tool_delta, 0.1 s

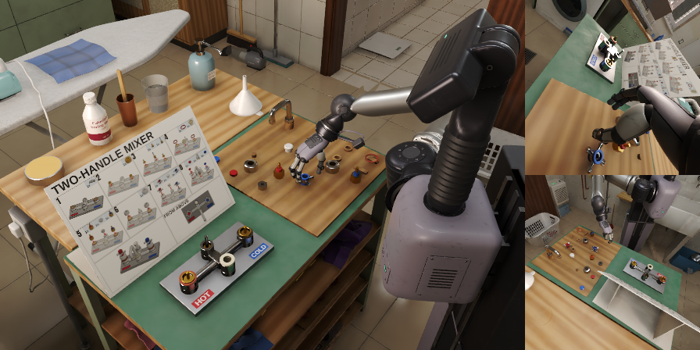R 116 887 987, 0 100 0, -91 0 -41, 48, tips 13 9 104, 20 69 105, 5 70 105, -8 34 55. Base. Camera 1000, -1 67 74, 100 1 0

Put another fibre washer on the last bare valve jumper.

R476429503500500496501t500500500i500500500m500500500r500500500 B500500500
